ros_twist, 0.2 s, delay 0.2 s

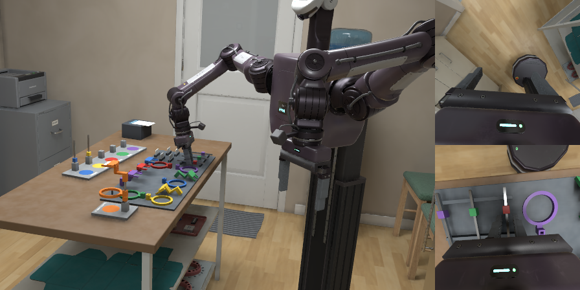R 169 -574 25, -18 17 -97, 70 71 0, 24. L 423 374 272, 0 0 -100, 0 -100 0, 110. Base. Camera 1118 1087 661, -53 -80 -28, -84 53 5

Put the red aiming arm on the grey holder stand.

right_twist: {linear: {x: 0.000, y: 0.000, z: 0.000}, angular: {x: 0.00, y: 0.00, z: 0.00}}
right_gripper: {position: 0.000}
left_twist: {linear: {x: 0.000, y: 0.000, z: 0.000}, angular: {x: 0.00, y: 0.00, z: 0.00}}
left_gripper: {position: 0.110}
cmd_vel: {linear: {x: 0.000, y: 0.000}, angular: {z: 0.00}}
